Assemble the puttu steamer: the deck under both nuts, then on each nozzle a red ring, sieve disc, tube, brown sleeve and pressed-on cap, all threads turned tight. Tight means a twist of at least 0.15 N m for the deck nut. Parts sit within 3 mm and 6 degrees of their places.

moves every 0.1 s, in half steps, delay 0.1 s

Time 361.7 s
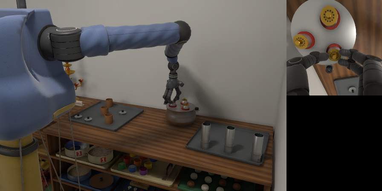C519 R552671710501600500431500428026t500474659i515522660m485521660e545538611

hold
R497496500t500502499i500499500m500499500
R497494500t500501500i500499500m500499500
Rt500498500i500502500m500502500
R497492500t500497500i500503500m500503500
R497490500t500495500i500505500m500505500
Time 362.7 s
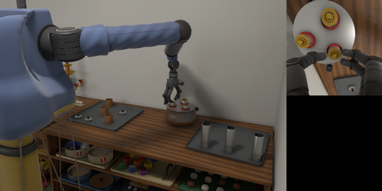C519 R552667709501600500431500428049t500464662i515535665m485534665e546535608

R519448444t500490512
R527454416i500504504m500505504e529476424
R536460397t500498502e531476408
R541470386500500503500t500500499
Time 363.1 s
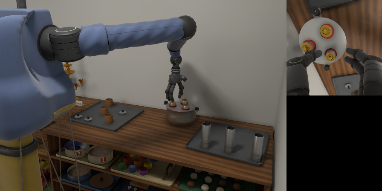C519 R557657695501600500431501428073t500451678i515546677m485546677e552529591

R539476384
R541482383t500501499
R541484383
R541486383e513500396
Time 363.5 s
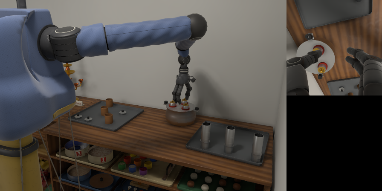C519 R568653668500600501431500428074t500451676i515547678m485548678e558528566

R540488382
R540488382
R542492378
R543494382
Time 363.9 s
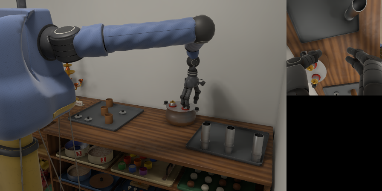C519 R577651642500600501431500428074t500451676i515547678m485548678e559530540

R539498384
R537506391e489520411
R534514401e488518422
R525526422
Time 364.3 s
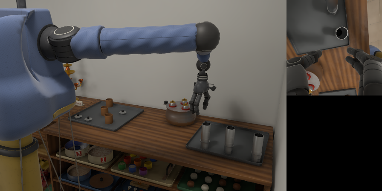C519 R585652622499600501431500428074t500451676i515547678m485548678e557535519

R517534445
R509538471
R502534489
R496518498
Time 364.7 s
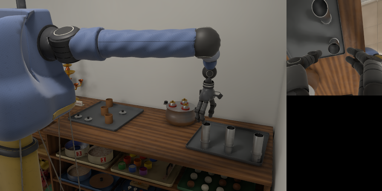C519 R589661612499600500431500428074t500451676i515547678m485548678e556538515

hold
hold
R497494500
hold
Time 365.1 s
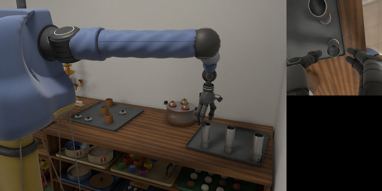C519 R588662611500600500431500428074t500451676i515547678m485548678e556538515

hold
hold
hold
hold
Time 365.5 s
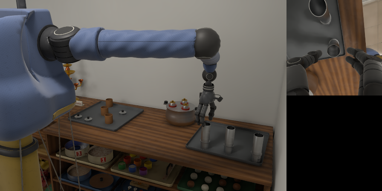C519 R589662612500600500431500428074t500451676i515547678m485548678e556538515

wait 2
R499512498t500506493i500495494m500495495e501516509
R499528498
R500540497t500506493i500495493m500494493
R500538500t500505492i500496492m500496492
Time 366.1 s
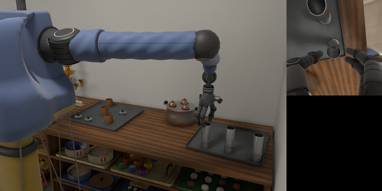C519 R589667612499600500431500428062t500457670i515542672m485542673e556541516

R498536497i500496492m500496492e503518515
R496526498i500496492m500496492e504520505
R496516498t500501498i500495494m500496493
R497508500t500501498i500495496m500495495
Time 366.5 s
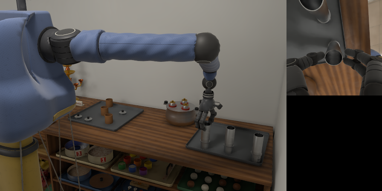C519 R589674611499600500431499428053t500461664i515537663m485537664e557543518

Rt500502497i500495498m500495498
Rt500502496i500496499m500495499
Rt500503497i500495499m500495500
Rt500504498i500494499m500495499
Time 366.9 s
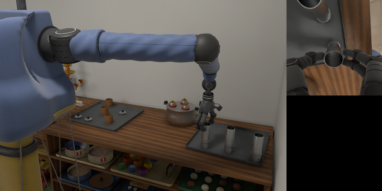C519 R589675612500600500431500428045t500463660i515531661m485531660e557543518

Rt500504500m500495500
Rt500499501i500500499m500495500
Rt500501500i500499499m500499499
Rt500504498i500497498m500498498
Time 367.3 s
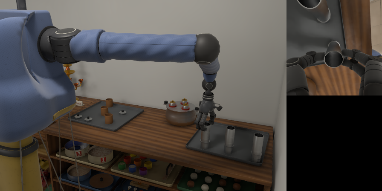C519 R589675612500600500431500428042t500464660i515529660m485528660e557543518

Rt500508497i500494498m500496497
Rm500495498
hold
R497490500
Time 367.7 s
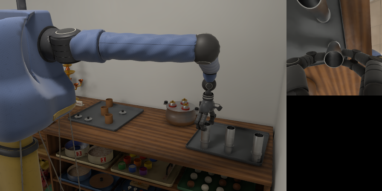C519 R589675612500600500431500428040t500466659i515528659m485527660e557543518

R497484500
R497472500
R497458502
R495438514500502500500
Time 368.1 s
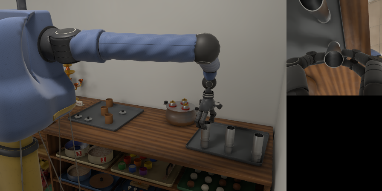C519 R589670612500600500431500428040t500466659i515528659m485527660e557543516

R492422530
R490414557500504500500
R486412582500506500500e512466573
R483422599497508500500e513458592
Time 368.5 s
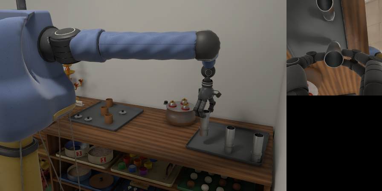C519 R587654623500600501428500430040t500466659i515528659m485527660e558538523

R485432608499508498500
R483444612500510500500
R482452615500510500500
R479460617500512500500e498460626
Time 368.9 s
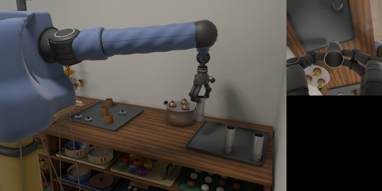C519 R585642647500600500424500435040t500466659i515528659m485527660e559531544

R481464620500512500500e491454626
R481464620502512499500e485462622
R481468620502512499500
R480470619502512499500
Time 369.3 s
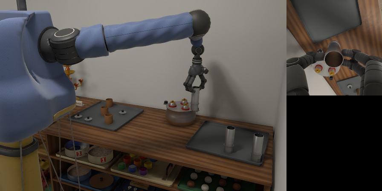C519 R581635673500600500418500443040t500466659i515528659m485527660e556522570

R480472619500512500500
R481474620502512499500
R480480621502512499500e457498631
R481488613502510499500e447484631
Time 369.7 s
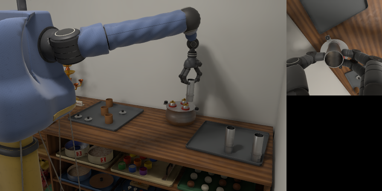C519 R577631702499600499413499451040t500466659i515528659m485527660e549521596

R482494605500508497500e444494623
R486506582500506497500e455518597
R489522560502504499500e466532575
R496530532
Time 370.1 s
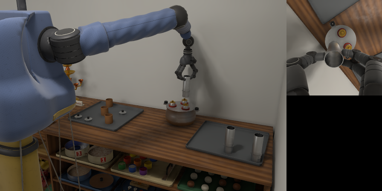C519 R575633718499600499411499455040t500466659i515528659m485527660e539521617

R497530510
R497516500
hold
hold
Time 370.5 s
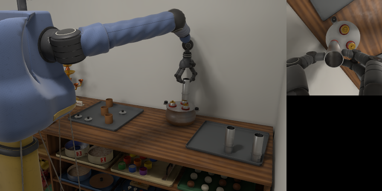C519 R575638720500600500411499455040t500466659i515528659m485527660e538524619

hold
hold
hold
hold
hold
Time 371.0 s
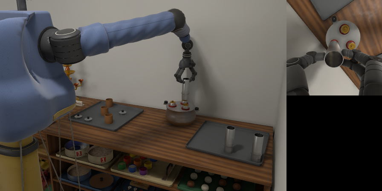C519 R575638720500600500411500455040t500466659i515528659m485527660e538524619

hold
R496494495
hold
hold
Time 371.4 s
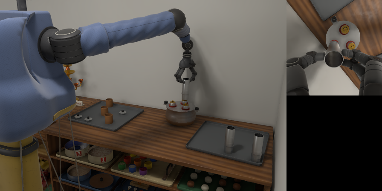C519 R575638719500600500411500455040t500466659i515528659m485527660e539524618

hold
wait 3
R496496501
R494496502
R492498503
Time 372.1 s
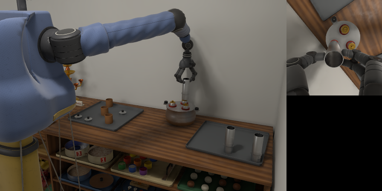C519 R575638720500600500411500455040t500466659i515528659m485527660e538524619

R493500500
R493504500
R494506499
R497506500
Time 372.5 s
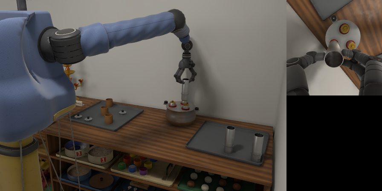C519 R574640720500600500411500455040t500466659i515528659m485527660e538525619

R496506498
R496506498
R496506498
R497506500t500507497i500495499
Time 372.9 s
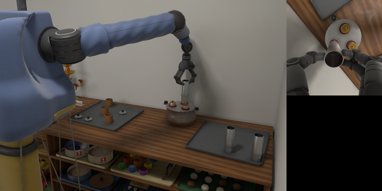C519 R574642720500600500411500455040t500466659i515528659m485527660e538526620

R497506500
R497506500
R496508498
R496508498
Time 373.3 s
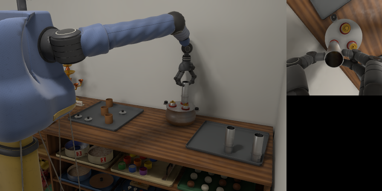C519 R574644720500600500411499455039t500466658i515528660m485528660e538528620

R496508498
R497506500
hold
R496494498
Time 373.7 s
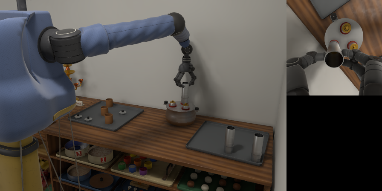C519 R574646720500600500411500455039t500466658i515528660m485528660e538529621

hold
hold
hold
hold
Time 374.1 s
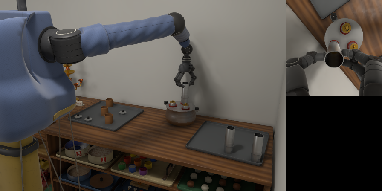C519 R574646720500600500411500455040t500466658i515529660m485528660e538528620

hold
Rt500503499i500497499m500497499
Rt500499500i500499500m500499500
R496492498t500498500i500502500m500502500
R496490498t500498500i500503500m500503500
R496486498t500497501i500505500m500504500
R498482497t500495504i500509506m500509506
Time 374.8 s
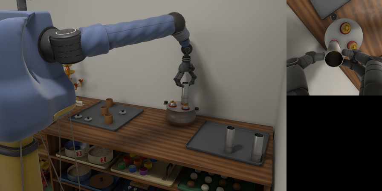C519 R574645720500600500411500455044t500464658i515531660m485530660e538528620

R499470496t500491514i500511516m500512516
R500460490t500489517i500509515
R506456468i500505509
R516460444t500497506i500505505m500505505
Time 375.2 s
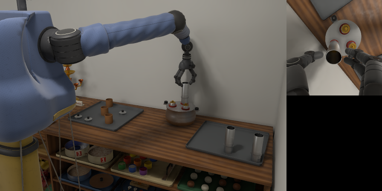C519 R575639719500600500411500455068t500453673i515543675m485543675e540524616

R529472417t500499502m500505503
R534484398t500501499i500503502m500504502
R538496386500498500500t500500499
R538502383e536502404
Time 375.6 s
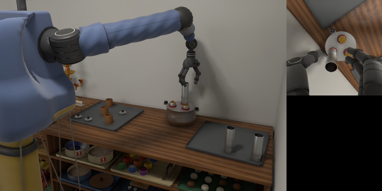C519 R582634700500600500411500455074t500451677i515547678m485548678e549521595

R538508383498498501500e530504409
R540510382e525506409
R538512383500498500500e524516408
R539514384500498500500e520518409
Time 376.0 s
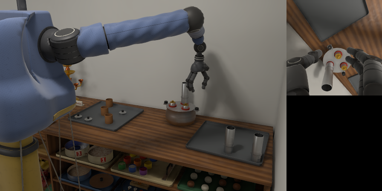C519 R592637672500600501412500453074t500451677i515547678m485548678e555521572

R540514382
R540514382497498500500
R541512383499498498500
R540514382500498500500
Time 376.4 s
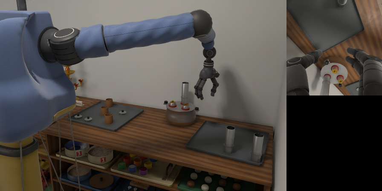C519 R600640651500600500412500452074t500451677i515547678m485548678e558525551

R539516380500498500500
R538516383e499522424
R539520384497498500500e495518429
R539524387
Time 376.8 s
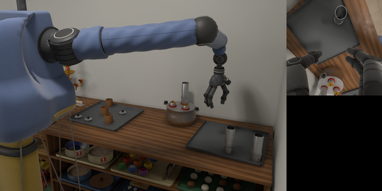C519 R611645622500600501413500450074t500451677i515547678m485548678e558530531

R535532392499498498500
R533538399
R527544421
R517546445
